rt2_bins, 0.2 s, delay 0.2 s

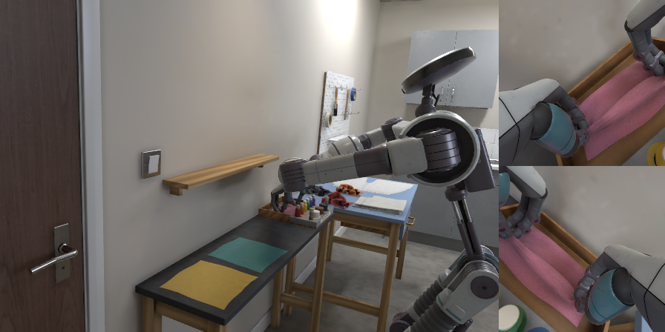R 725 -456 839, -9 -1 -100, 98 16 -9, 0, tips 22 54 151, 31 69 154, 6 67 153. L 737 -259 837, -9 1 -100, -98 18 9, 0, tips 24 -55 151, 30 -73 153, 7 -62 154. Base. Camera 51 1520 1437, 44 -88 -19, -89 -46 6

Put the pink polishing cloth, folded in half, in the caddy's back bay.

0 128 128 128 128 128 128 184 128 119 129 128 135 129 128 132 129 128 128 128 128 128 128 185 127 138 129 128 123 129 128 119 129 128 128 128
